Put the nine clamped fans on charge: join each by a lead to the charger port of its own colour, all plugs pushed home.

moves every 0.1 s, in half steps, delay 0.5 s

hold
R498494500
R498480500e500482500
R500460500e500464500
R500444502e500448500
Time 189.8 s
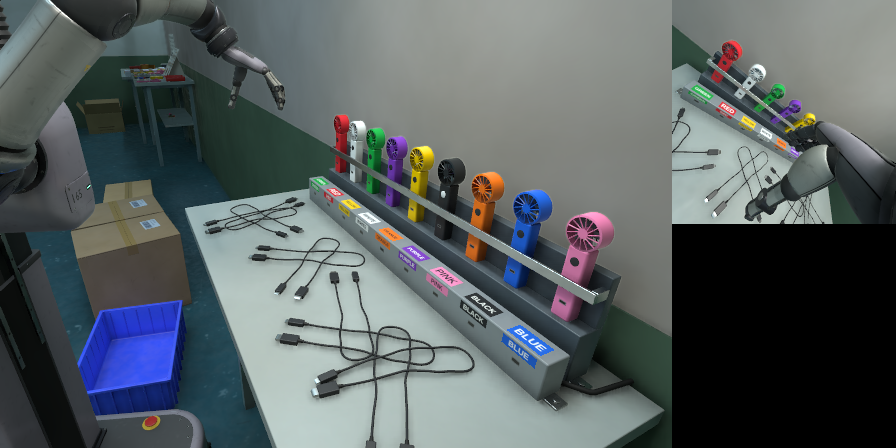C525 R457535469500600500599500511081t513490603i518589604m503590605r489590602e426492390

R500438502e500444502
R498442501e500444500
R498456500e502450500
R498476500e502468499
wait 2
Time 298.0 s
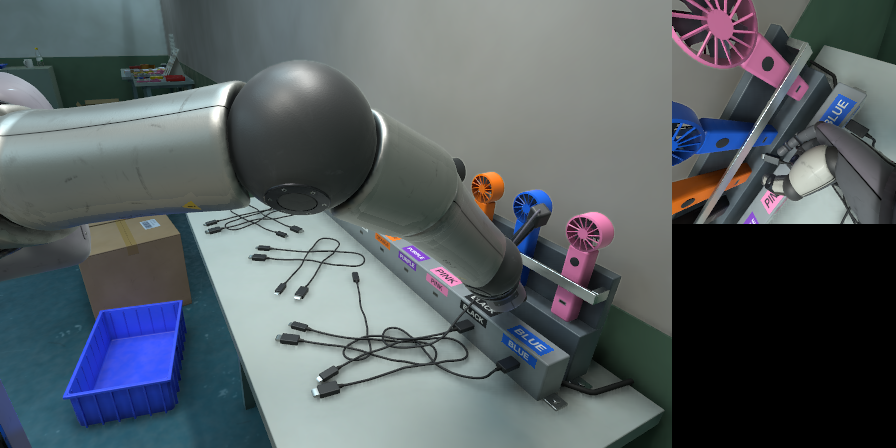C525 R560583386507525597563574477017t512519604i513561606m505536562r492533556e492511313

R492502517446526462500
R494502515454526468500
R495502514464522475500
R494502511473516480500
R495500506482510487500
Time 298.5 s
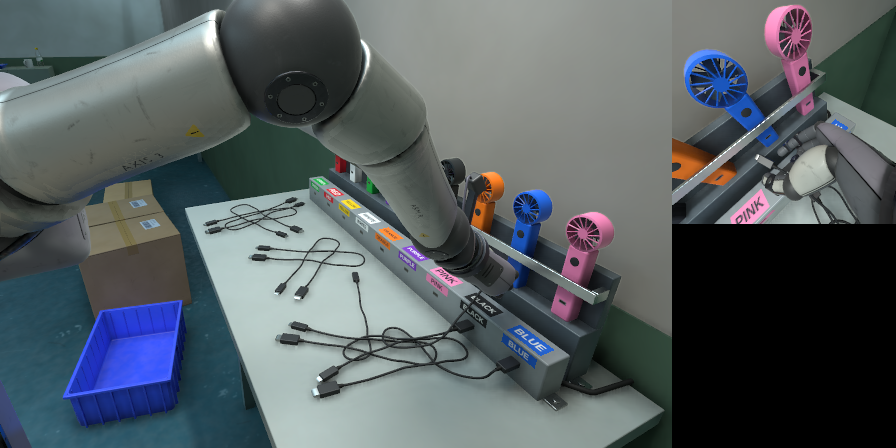C525 R558584388522555580580537453017t512519604i513560606m505536562r492533556e489499331

R496500502490506493500
hold
hold
R499498502t501501501
hold
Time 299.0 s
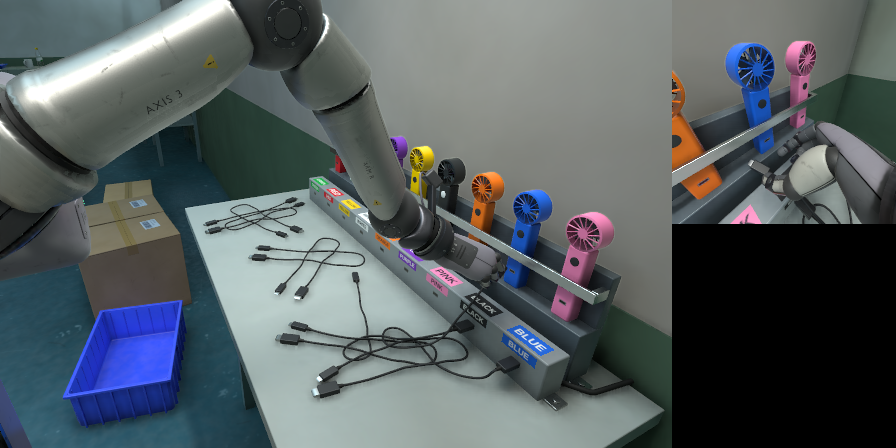C525 R558585390546568557576503435017t512519604i513560606m505536562r492533556e482497354

R499500502501500498500t500501500
R502506507506498495500
R507512510513496490500
R512518514518496483500
R512522514519496482500
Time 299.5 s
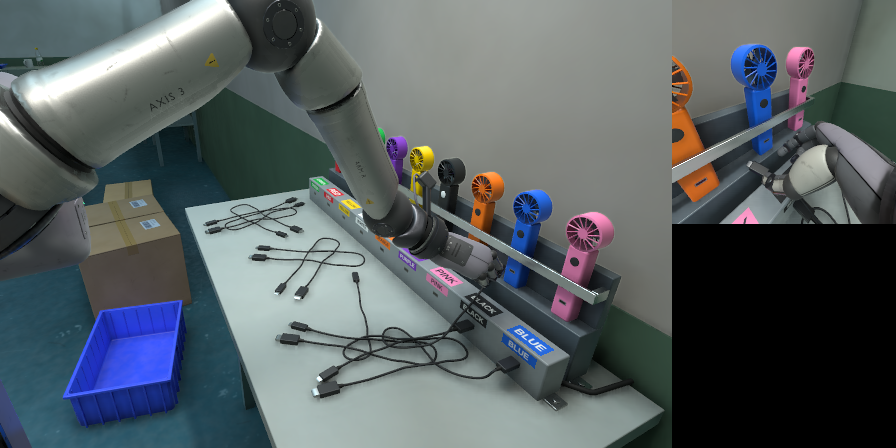C525 R558585390549569554574500433016t513519605i513560606m505536562r492533556e482497356

R512526514516496485500
R509528512512498491500
R506526509506498495500
R502522507
R500514503
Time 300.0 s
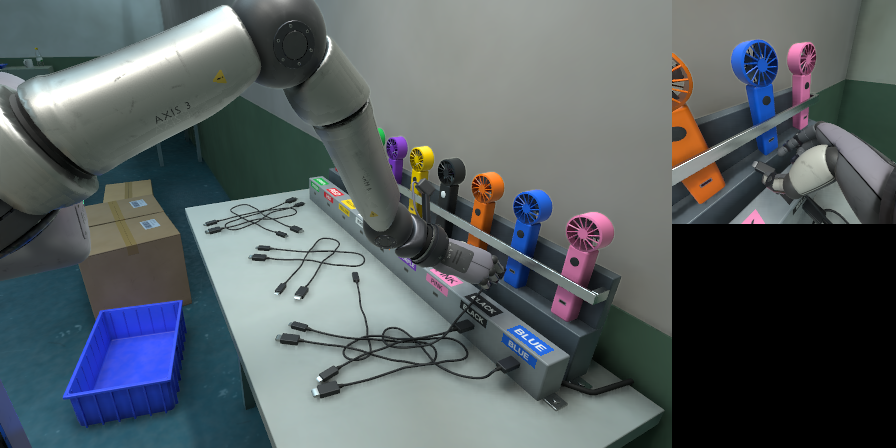C525 R560587393552560561576500435015t512520604i513560606m505536562r492533556e486503354

R499506502
hold
hold
hold
hold
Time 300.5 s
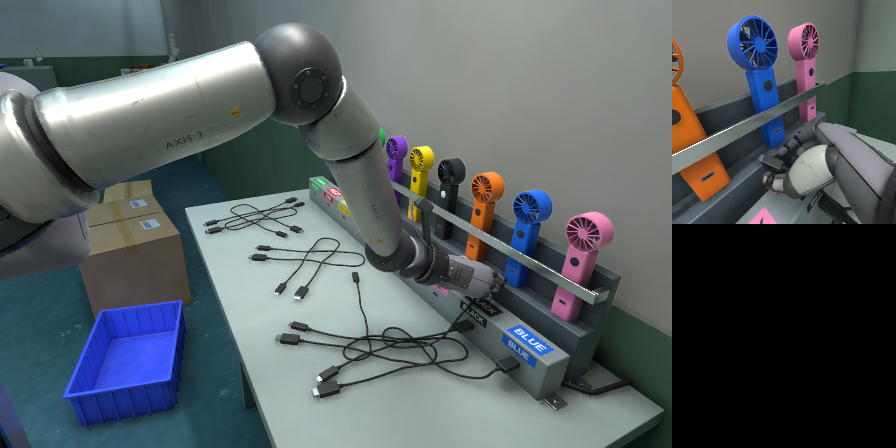C525 R561592394554554564577500436015t512520604i513559605m505536562r492533556e488510353

Rt500502500i500498500
R497498500t501506499i501493499m500500499r500500498
Rt501511498i501489498m500500497r500500497
R497498500t501512497i502488497
Rt500510497i501491497m500500497r500500498
Rt499496501i499502501m500500503r500500502
Rt500501500i500497499m500500502r500500501
Rt501506499i501492498m500501499r500501499
